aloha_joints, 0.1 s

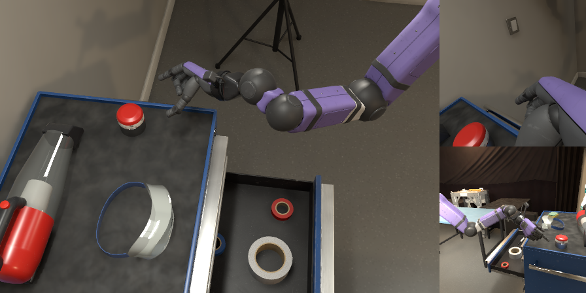R joints -35 29 91 74 -41 34, 634 164 1044, 76 31 -56, 38 -93 0, 59, tips 15 -6 122, 16 100 120, 7 37 87, -8 32 78, -19 33 71. Torso joints 304. Camera 434 792 1848, 6 -53 -85, -99 -12 0
[-0.603, 0.511, 1.595, 1.289, -0.709, 0.598, 0.63, 0.015, -0.006, 0.122, 0.016, 0.100, 0.120, 0.007, 0.037, 0.087, -0.008, 0.032, 0.078, -0.019, 0.033, 0.071, 0.304]

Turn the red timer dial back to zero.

[-0.618, 0.553, 1.495, 1.293, -0.669, 0.663, 0.56, 0.015, -0.001, 0.122, 0.015, 0.096, 0.121, 0.007, 0.037, 0.087, -0.008, 0.032, 0.078, -0.018, 0.033, 0.071, 0.304]
